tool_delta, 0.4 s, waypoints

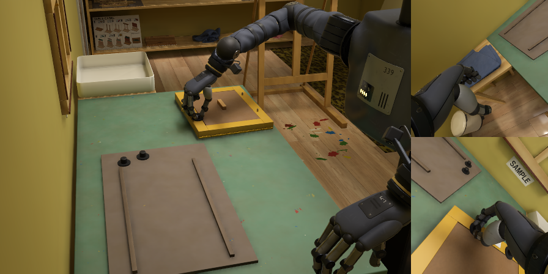R -23 640 1311, 0 100 0, -93 0 -36, 9, tips 14 35 123, 24 58 125, 7 60 125, -10 43 56, -22 42 51. L 220 514 531, -1 100 0, 98 1 19, 72, tips 15 -3 125, 21 -90 125, 4 -91 125, -12 -91 122, -28 -93 108. Camera 688, 0 48 88, 100 0 0

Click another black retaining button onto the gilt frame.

R500500503499500499504t500497500i500502500m500502500r500500500l501499500 L499500501500500500501t500499500i500500500m500500500r500500500l500500500
